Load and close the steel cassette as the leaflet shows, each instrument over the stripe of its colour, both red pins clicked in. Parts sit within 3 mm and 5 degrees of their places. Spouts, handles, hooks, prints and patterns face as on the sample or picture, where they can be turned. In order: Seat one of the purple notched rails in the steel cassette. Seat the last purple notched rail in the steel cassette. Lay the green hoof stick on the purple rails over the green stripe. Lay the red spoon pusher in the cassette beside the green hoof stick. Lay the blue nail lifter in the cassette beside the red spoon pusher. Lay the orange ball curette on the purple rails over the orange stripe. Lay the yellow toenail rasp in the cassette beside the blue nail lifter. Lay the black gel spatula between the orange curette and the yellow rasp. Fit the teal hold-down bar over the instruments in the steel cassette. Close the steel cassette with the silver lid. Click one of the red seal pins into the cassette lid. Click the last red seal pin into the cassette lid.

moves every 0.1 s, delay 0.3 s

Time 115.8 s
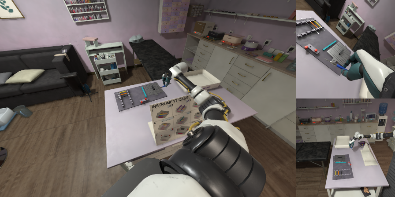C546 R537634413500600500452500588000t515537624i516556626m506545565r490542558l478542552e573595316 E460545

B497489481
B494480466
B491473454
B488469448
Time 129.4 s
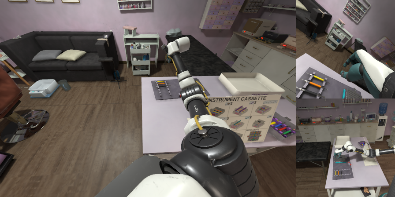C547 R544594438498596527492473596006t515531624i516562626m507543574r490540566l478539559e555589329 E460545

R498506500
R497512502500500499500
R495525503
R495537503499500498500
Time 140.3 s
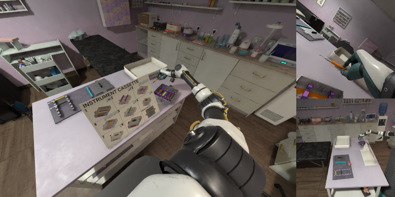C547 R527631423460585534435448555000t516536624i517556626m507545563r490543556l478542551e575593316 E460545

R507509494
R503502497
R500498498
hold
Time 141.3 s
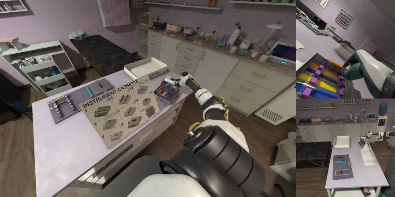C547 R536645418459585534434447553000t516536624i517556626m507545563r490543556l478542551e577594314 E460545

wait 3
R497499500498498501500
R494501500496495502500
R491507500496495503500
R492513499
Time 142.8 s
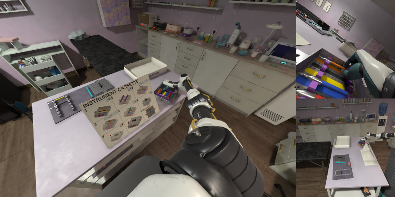C547 R533654419454585527432447551000t516536624i517556626m507545563r490543556l478542551e562597322 E460545

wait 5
R498498497
Rt500506498i500495498
Rt500502499i500498499
Rt500499500i500501500
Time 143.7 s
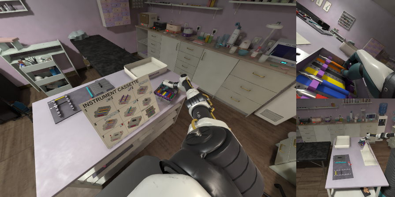C547 R533655419454585527432447551000t516536625i517555626m507545563r490543556l478542551e562597322 E460545

Rt500497500i500503500
Rt500497500i500504500
Ri500503500
R499496496
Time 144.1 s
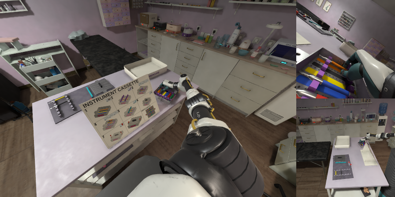C547 R533655419454585527432447551001t516534625i517556625m507545563r490543556l478542551e562597322 E460545

R501491496t501497501
R503485496
R503476496t500501500i499502500m500500502r500499502l500499501
R500470496t499500499i499503500m500497504r500497503l501497503
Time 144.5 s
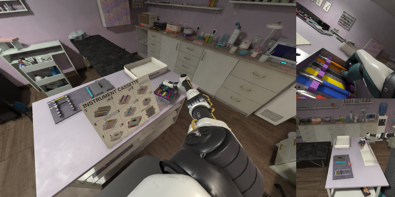C547 R533654418454585527432447551004t516533624i517558625m507545563r490543556l478542551e562597322 E460545

R494464501m500499507r500498506l500499504
R488459507500502500500m500500504l500499503
R484450513499504499500t499500500m500500503r500500503l501499506
R483443517499507497500m500500502r500500502
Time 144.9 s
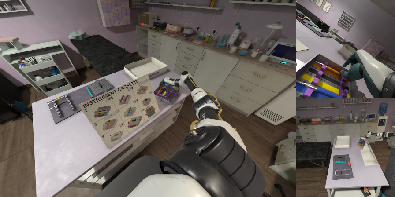C547 R534645418454585527432447551005t516532624i516561625m507543566r490540558l478540553e570596318 E460545

R485438520499510496500r500500502
R487437520498513496500m500500502r500500502
R490436521497516496500m499500502r500500502
R493436523497518496500m499500502r500500502
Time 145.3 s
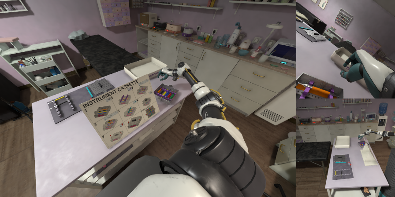C547 R529628423458586528434449556006t515531624i516562625m507543570r490540563l479539558e573592319 E460545

R497436523497520495500m500500502
R500437523496522495500m500501502
R506439521495524495500
R511442518495526496500
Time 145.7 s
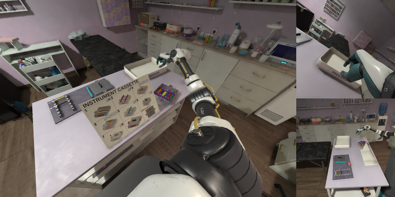C547 R525599434471590533446456572006t515532624i516562625m506543572r490540566l479539559e565590324 E460545

R521446513494528496500
R530453508493529496500
R537467499494525497500
R540482491496519498500
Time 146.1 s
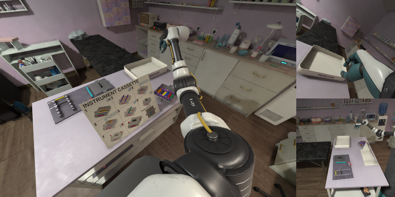C547 R529575443487593534473464589007t515532624i516562625m506544574r490540566l479539559e544580335 E460545

R535495488497512498500
R524500490499506499500
R510501493
R503500496500501499500
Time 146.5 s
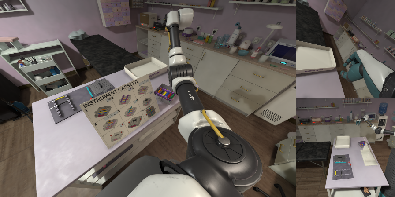C547 R545564443500596528502472596007t515532624i516562625m506544574r490540566l479539559e536566338 E460545

hold
hold
hold
hold
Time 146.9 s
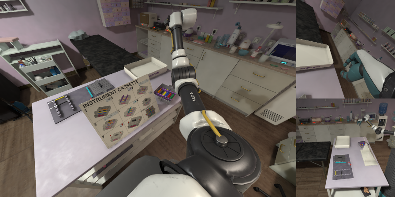C547 R549565441502596528505472596007t515532624i516562625m506544574r490540566l479539559e539568338 E460545

hold
R500499497
R500499497
hold
hold
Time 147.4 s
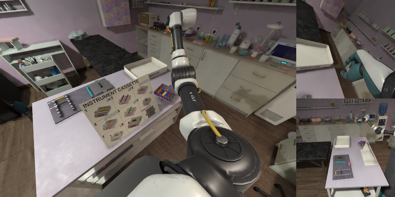C547 R549565441502596528505472596007t515532624i516562625m506544574r490540566l479539559e539568338 E460545

B501501502
B503504508
B507509519
B511515531
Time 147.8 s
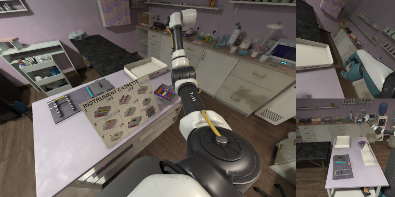C547 R549565441502596528505472596007t515532624i516562625m506544574r490540566l479539559e539569338 E460545

B514521542
B518526552
B521530560
R499498498500500500500 B522534567
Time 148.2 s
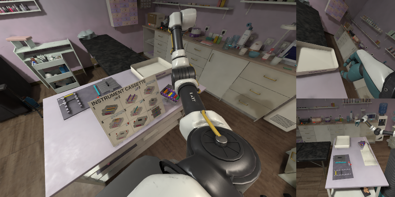C547 R549565441501596528505472596007t515532624i516562625m506544574r490540566l479539559e537569338 E460545

B524537573
B525538576
R500497497 B525539577
B525539578
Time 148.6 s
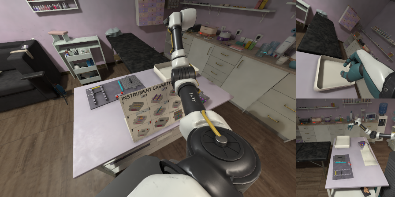C547 R549565440501596527505473596007t515532624i516562625m506544574r490540566l479539559e544569336 E460545

B525538577
B524536573
B522534568
B520531562
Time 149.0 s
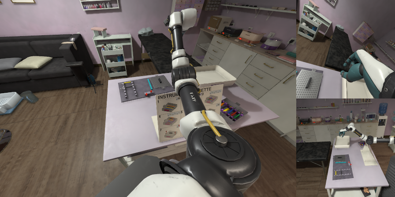C547 R549565440502596527505473596007t515532624i516562625m506544574r490540566l479539559e546569336 E460545

B518527554
B515521543
B511516532
B507510521
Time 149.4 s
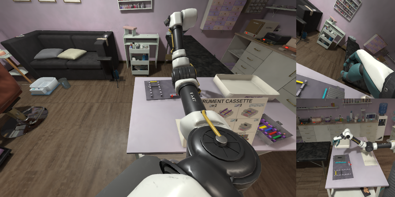C547 R550565440502596527505473596007t515532624i516562625m506544574r490540566l479539559e545569336 E460545

B503504510
hold
hold
hold
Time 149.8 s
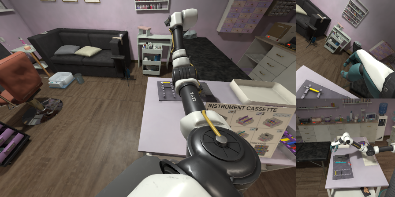C547 R551565441502596527505472596007t515532624i516562625m506544574r490540566l479539559e542569337 E460545

hold
hold
hold
hold
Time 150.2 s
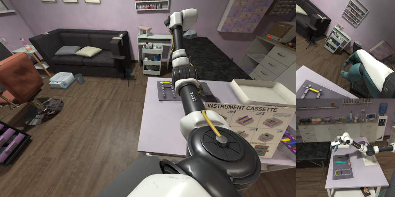C547 R550565441501596528505472596007t515532624i516562625m506544574r490540566l479539559e539568338 E460545

hold
hold
hold
R498504498
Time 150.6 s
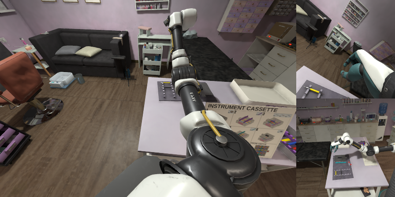C547 R549565441501596528505472596007t515532624i516562625m506544574r490540566l479539559e540569338 E460545

R496512499
R495526501501500500500
R495539502
R495552501
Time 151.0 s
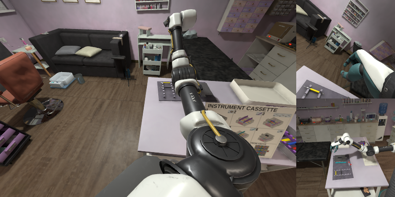C547 R549566441501596527505473596007t515532624i516562625m506544574r490540566l479539559e540569338 E460545

R496559501
R497562501
R499562500
R500563499
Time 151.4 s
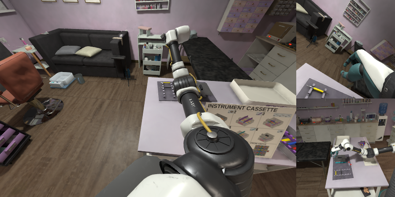C547 R547585442502596528505472596007t515532624i516562625m506544574r490540566l479539559e544580335 E460545

R501563499
R503563499
R505561499500500500500
R506555498
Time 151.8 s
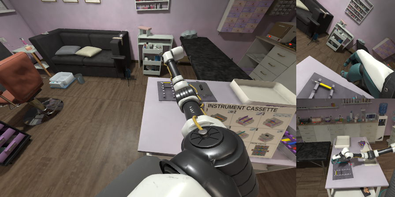C547 R547608443502596528505472596007t515532624i516562625m506544574r490540566l479539559e548593329 E460545

R506547497
R505532497
R503520497
R501507498
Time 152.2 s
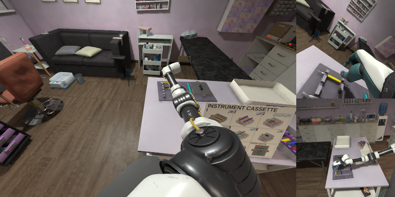C547 R549636444501596528505472596007t515532624i516562625m506544574r490540566l479539559e546599326 E460545

hold
hold
R500497497
hold
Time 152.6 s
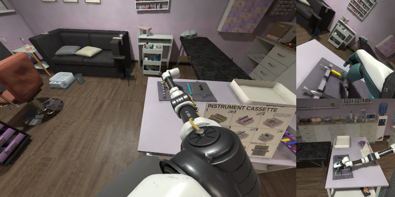C547 R550645443501596528505472596007t515532624i516562625m506544574r490540566l479539559e544600326 E460545

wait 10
R499497498
hold
R499497497
R499497497
hold
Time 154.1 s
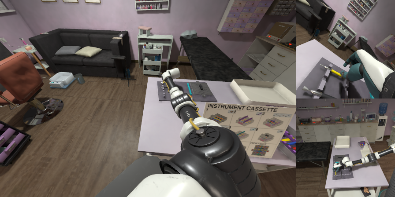C547 R550645443501596528505472596007t515532624i516562625m506544574r490540566l479539559e544600326 E460545

hold
R499503495
R499509494
R500515494
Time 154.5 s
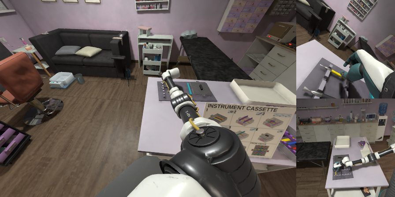C547 R550644443501596528505472596007t515532624i516562625m506544574r490540566l479539559e544600326 E460545

R500516495500500500500t500504500i500495500
R499513496
R499508497t500504500i500495500
Rt500504500i501495500
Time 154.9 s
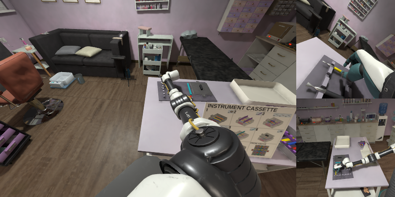C547 R550648442501596528505472596007t515532624i516562625m506544574r490540566l479539559e544602325 E460545

R500499497t500504500i501495500
Rt500500499i500498499
Rt501504498i501494497m500500499r500500499l500500499
Rt501506498i501492497m500500497r500500497l500500497
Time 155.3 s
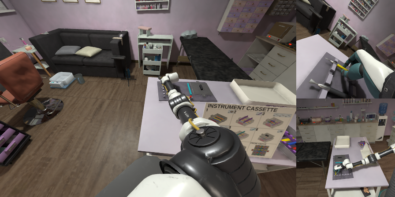C547 R550653442501596528505472596000t515536624i516557626m506544574r490540566l479539559e542601326 E460545

R499495498i501493498l501500497
R500489497m500500497r500500497
R502483498500500500500t500507498m500500497r500500497l501501497
R506481499m500500497
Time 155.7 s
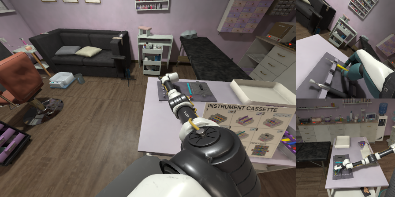C547 R550653442501596528505472596000t515536624i516556625m506544573r490540565l479539558e541601326 E460545

R512475501499500500500m500500497r500500497
R520466502498499500500t501507498m500500497l500501498
R526455501496498500500
R526446498494498500500m500500497r500501498
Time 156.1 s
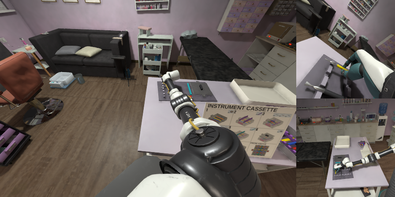C547 R551648442501596527505473596000t515536624i516556625m506544569r490540561l479540554e544601325 E460545

R522439493491497500500
R516436489488495500500
R511435484487493500500
R505437479487491500500r500502499
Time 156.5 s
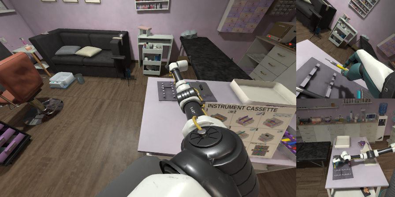C547 R561630443501598521503479598000t515536624i516556625m506544566r490540558l479541553e550593328 E460545

R501438474487488499500
R496440470488483498500
R492444466492478498500
R489451464496473498500
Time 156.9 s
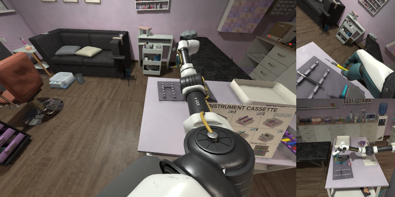C547 R565607438500600505494495600000t515536624i516556625m506544565r490541558l479541553e551577334 E460545

R490462464499470499500
R490474467501469501500
R492489470502470503500
R494504474503472504500
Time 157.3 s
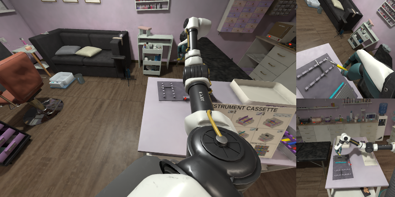C547 R562583424503600494460507591000t515536624i516556625m506544565r490543557l479541553e551566336 E460545

R496513480503478504500
R498514487501487503500
R499511493500494502500
hold
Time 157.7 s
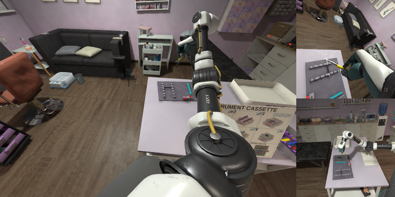C547 R559580414502600499426502568000t515536624i516556625m506544565r490543557l479541553e562568332 E460545

hold
R499499498500500500500
hold
hold
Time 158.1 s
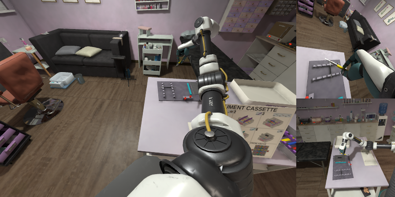C547 R559584412500600500421500561000t515536624i516556625m506544565r490543557l479541553e568571329 E460545

hold
hold
R499499497
hold
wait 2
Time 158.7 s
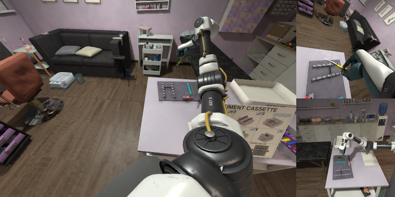C547 R559584412500600500421500561000t515536624i516556625m506544565r490543557l479541553e568571329 E460545

B499499497
B498496489
B495493478
B493489466
B490485456
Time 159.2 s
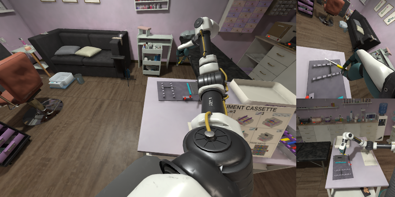C547 R559584412500600499421500561000t515536624i516556625m506544565r490543557l479541553e568571329 E460545

B487481445
B485479437
B484477431
B483476426
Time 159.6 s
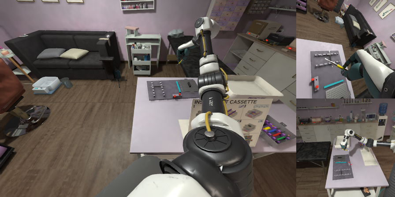C547 R559584412500600499421500561000t515536624i516556625m506544565r490543557l479541553e566571330 E460545

B482475424
B482475423
B482475423
B482476424
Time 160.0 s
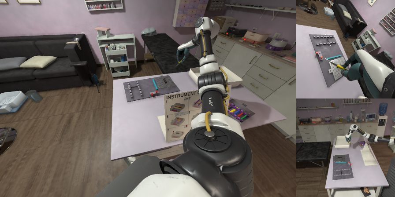C547 R559585412500600499421500561000t515536624i516556625m506544565r490543557l479541553e564571330 E460545

B483477429
B485479435
B487481443
B489484452
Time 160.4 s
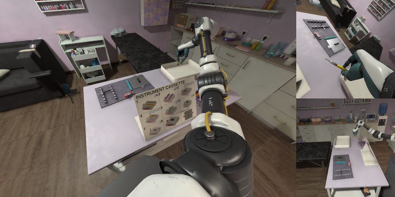C547 R558585412500600499421500561000t515536624i516556625m506544565r490543557l479541553e563571330 E460545

Rt502507498i501495498 B492487463
B494491474
B497495485
hold
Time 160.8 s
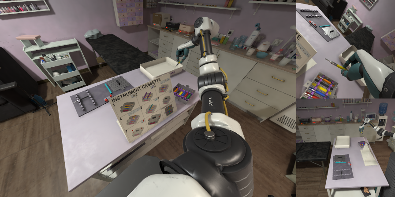C547 R558584412500600500421500561000t515536624i516556625m506544565r490543557l479541553e565571329 E460545

hold
hold
hold
hold
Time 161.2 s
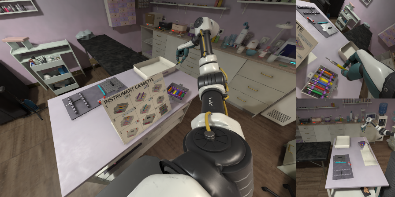C547 R558584412500600500421500561000t516536624i516556625m506544565r490543557l479541553e568571329 E460545

R501499497
hold
hold
hold
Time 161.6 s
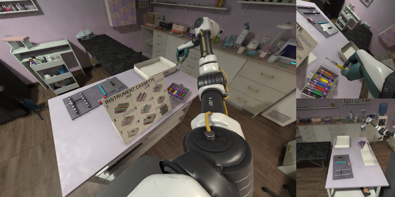C547 R559584412500600500421500561000t516536624i516556625m506544565r490543557l479541553e568571329 E460545

R501503501
R503509505
R504521508
R505533509500501499500
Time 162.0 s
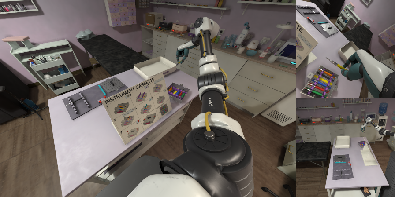C547 R559584412500600500421500561000t516536624i516556625m506544565r490543557l479541553e568571329 E460545

R507547507
R508555503501501499500
R508559498
R507559493
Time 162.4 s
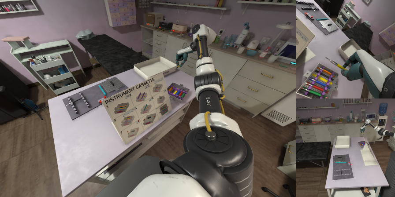C547 R561596416500600499421501562000t516536624i516556625m506544565r490543557l479541553e565572330 E460545

R505557490
R503557488501501501500
R502551487
R502542486
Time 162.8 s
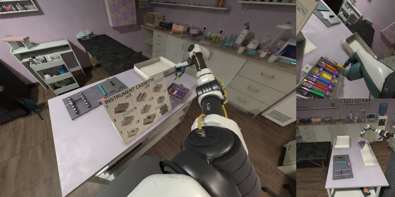C547 R564621416501600500422501562000t516536624i516556625m506544565r490543557l479541553e570580325 E460545

R501528489500500500500
R499516492
R498506495
hold
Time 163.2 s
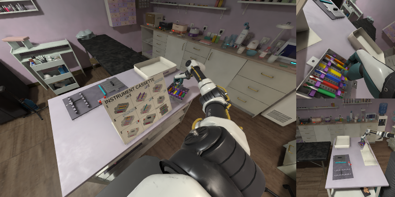C547 R565641412500600500422500563000t516536624i516556625m506544565r490543557l479541553e575586319 E460545

hold
hold
hold
hold
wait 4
